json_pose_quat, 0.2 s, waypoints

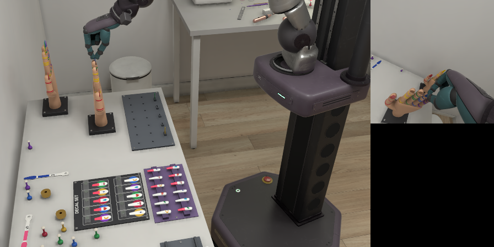R 625 -231 1012, 15 -8 -99, 88 -45 17, 0, tips 15 42 123, 18 53 126, 6 45 63, -10 43 56, -22 42 51. Base. Camera 922 966 1629, -37 -72 -58, -90 44 1
{"arm": {"position": [0.625, -0.231, 1.012], "rotation": [0.072, 0.850, 0.520, 0.043], "gripper": 0.000, "thumb": [0.015, 0.042, 0.123], "index": [0.018, 0.053, 0.126], "middle": [0.006, 0.045, 0.063], "ring": [-0.010, 0.043, 0.056], "little": [-0.022, 0.042, 0.051]}, "base": [0.000, 0.000, 0.000]}

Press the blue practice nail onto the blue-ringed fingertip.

{"arm": {"position": [0.625, -0.231, 1.011], "rotation": [0.072, 0.850, 0.520, 0.042], "thumb": [0.016, 0.053, 0.118], "index": [0.019, 0.039, 0.120], "little": [-0.021, 0.041, 0.051]}}
